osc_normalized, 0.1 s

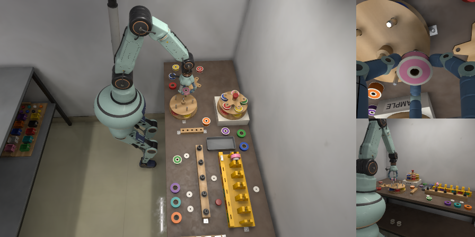R 345 18 124, 0 -1 -100, 72 70 -1, 45, tips 0 -32 146, 26 15 146, -26 15 146. Base. Camera 242 -947 1290, 3 54 -84, 100 -5 0

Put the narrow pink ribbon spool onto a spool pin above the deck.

[0.000, 0.000, 0.000, 0.000, 0.000, 0.000, 0.57, 0.000, 0.000, 0.000, 0.000, 0.000, 0.000, 0.000, 0.000, 0.000, 0.000, 0.000, 0.000]
